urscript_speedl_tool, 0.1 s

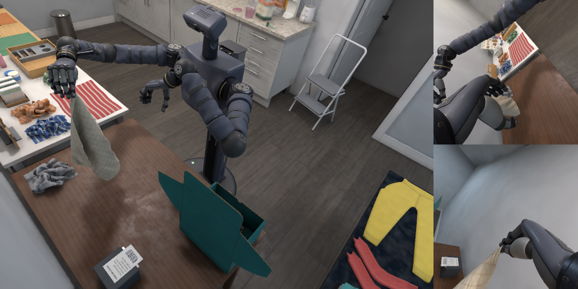R -423 540 715, 19 70 -69, 19 -72 -67, 0, tips 15 43 125, 21 52 126, 5 47 126, -13 47 122, -28 49 110. L -176 655 848, -18 96 -20, 84 5 -54, 63, tips 15 -8 124, 21 -86 125, 4 -86 125, -12 -86 122, -27 -88 109. Base. Camera 1057, 8 71 70, 99 -11 0

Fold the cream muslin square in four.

speedl(in_tool([0.000, 0.000, 0.000, 0.00, 0.00, 0.00]), a=5) # right
rq_move(255) # right
set_thumb([0.000, 0.000, 0.000]) # right
set_index([0.000, 0.000, 0.000]) # right
set_middle([0.000, 0.000, 0.000]) # right
set_ring([0.000, 0.000, 0.000]) # right
set_little([0.000, 0.000, 0.000]) # right
speedl(in_tool([0.000, 0.000, 0.000, 0.00, 0.00, 0.00]), a=5) # left
rq_move(89) # left
set_thumb([0.000, 0.000, 0.000]) # left
set_index([0.000, 0.000, 0.000]) # left
set_middle([0.000, 0.000, 0.000]) # left
set_ring([0.000, 0.000, 0.000]) # left
set_little([0.000, 0.000, 0.000]) # left
set_base([0.000, 0.000, 0.00])
